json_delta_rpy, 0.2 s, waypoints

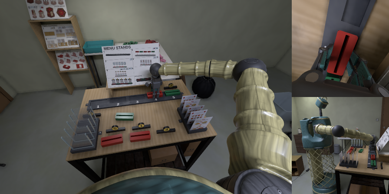R 798 -335 15, 6 -4 -100, 99 -15 6, 49. Base. Head -19 44. Camera 128 -28 680, 68 -23 -69, -32 -95 0

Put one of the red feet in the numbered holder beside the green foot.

{"arm": {"position": {"x": 1.8, "y": -2.2, "z": -6.5}, "rotation": {"roll": 1.6, "pitch": 3.2, "yaw": 0.0}, "grip": 0.32}}
